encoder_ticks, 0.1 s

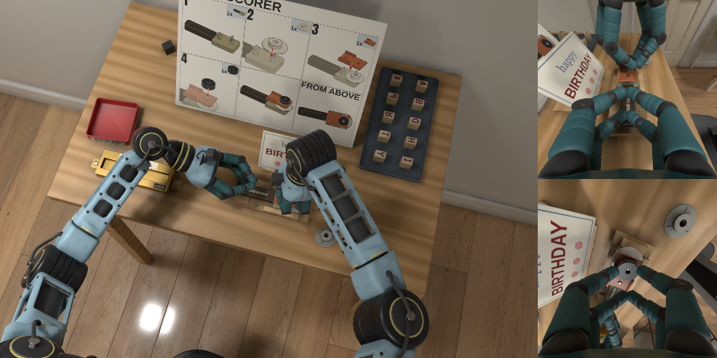R joints 75 6 -70 59 -106 95 21, 545 -1 865, -6 12 -99, -87 -49 0, 21, tips 18 -18 131, 19 20 131, -19 6 127, -19 -6 127. L joints 32 27 -23 80 -88 77 -160, 542 93 855, 9 -88 -47, -99 -10 0, 0, tips 19 5 131, 19 -8 130, -19 -7 131, -19 6 130. Torso joints 631. Base. Camera 177 -91 1964, 33 12 -94, 35 -94 0
2897,2116,1256,2721,847,3124,2281,21,18,-18,131,19,20,131,-19,6,127,-19,-6,127,2410,2354,1791,2957,1049,2928,230,0,19,5,131,19,-8,130,-19,-7,131,-19,6,130,631,0,0,2048

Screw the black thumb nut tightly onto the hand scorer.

2877,2137,1275,2771,793,3092,2744,7,18,-5,127,20,-2,123,-19,-1,124,-19,1,123,2410,2353,1789,2954,1048,2929,229,1,19,3,129,19,-4,129,-19,-1,129,-19,4,128,631,0,0,2048
